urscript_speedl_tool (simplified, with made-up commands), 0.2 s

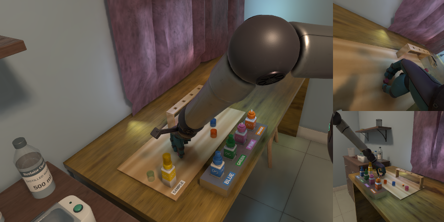R -11 610 682, 0 100 0, -27 0 96, 21, tips 15 28 124, 24 65 125, 6 64 126, -10 40 66, -22 39 60. Base. Camera 635, -5 54 84, 100 9 0

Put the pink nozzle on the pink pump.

speedl(in_tool([0.001, 0.000, 0.003, 0.00, -0.01, 0.04]), a=5)
rq_move(221)
set_thumb([0.000, 0.000, 0.000])
set_index([0.000, 0.000, 0.000])
set_middle([0.000, 0.000, 0.000])
set_ring([0.000, 0.000, 0.000])
set_little([0.000, 0.000, 0.000])
set_base([0.000, 0.000, 0.00])
